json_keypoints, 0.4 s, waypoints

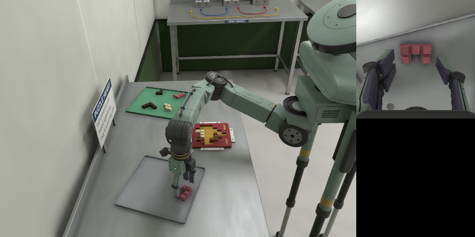R 660 190 902, 0 0 -100, 52 85 0, 69. Base. Camera 605 918 1712, 6 -81 -58, -100 -4 -5
{"arm": {"points": [659.4, 190.2, 1021.6, 636.3, 152.0, 901.6, 682.9, 228.3, 901.6]}, "base": [0.0, 0.0, 0.000]}

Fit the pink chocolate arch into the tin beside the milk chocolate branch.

{"arm": {"points": [659.7, 190.9, 997.1, 636.8, 152.7, 877.0, 683.6, 228.8, 877.1]}, "base": [0.0, -0.1, 0.000]}
